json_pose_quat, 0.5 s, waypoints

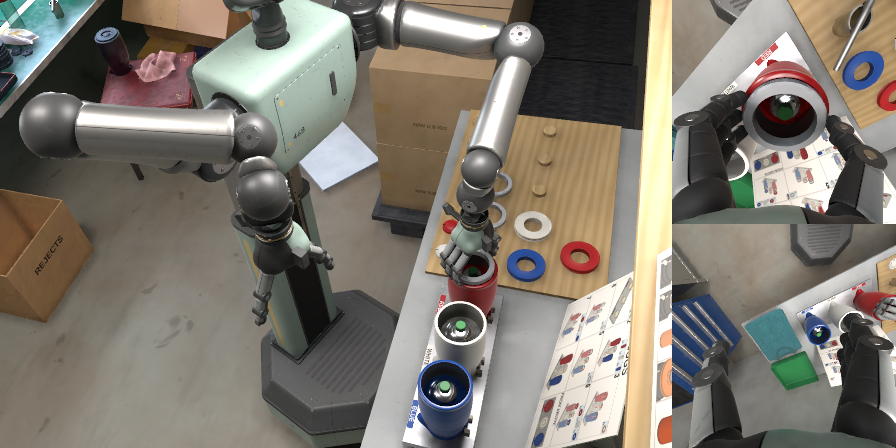R 383 -351 1367, -1 0 -100, 0 100 0, 126, tips 0 -75 145, 23 74 147, 0 74 147, -23 74 147. L 473 83 1013, 0 0 -100, 35 94 0, 96, tips 0 58 145, 23 -49 147, 0 -55 146, -23 -51 147. Base. Camera 950 -730 2300, -48 43 -76, 76 64 -12
{"right": {"position": [0.383, -0.351, 1.367], "rotation": [0.005, 0.000, -1.000, 0.001], "gripper": 0.126, "thumb": [0.000, -0.075, 0.145], "index": [0.023, 0.074, 0.147], "middle": [0.000, 0.074, 0.147], "ring": [-0.023, 0.074, 0.147]}, "left": {"position": [0.473, 0.083, 1.013], "rotation": [0.000, 0.178, 0.984, -0.002], "gripper": 0.096, "thumb": [0.000, 0.058, 0.145], "index": [0.023, -0.049, 0.147], "middle": [0.000, -0.055, 0.146], "ring": [-0.023, -0.051, 0.147]}, "base": [0.000, 0.000, 0.000]}

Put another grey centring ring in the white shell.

{"left": {"gripper": 0.104, "thumb": [0.000, 0.062, 0.145], "index": [0.023, -0.060, 0.147], "middle": [0.000, -0.060, 0.146], "ring": [-0.023, -0.060, 0.147]}}
